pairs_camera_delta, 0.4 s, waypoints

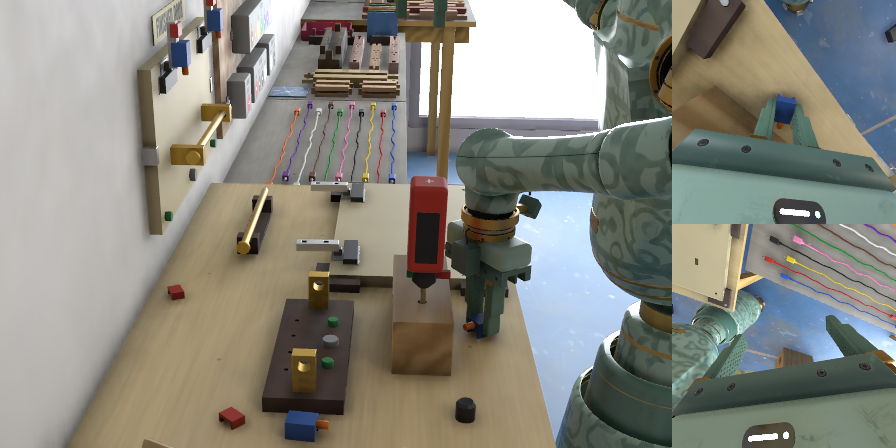R 154 -384 1754, 0 93 37, -51 -32 80, 110. L 188 122 1214, 0 92 38, 52 33 -79, 23. Base. Camera 593, 0 -92 -38

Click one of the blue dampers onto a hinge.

R: position x=+0 y=+0 z=+0 | L: position x=+0 y=-12 z=-5 rotation rx=+0.0 ry=+0.0 rz=+0.1 grip=-6 | base forward=+0 left=+0 turn_left=+0.0
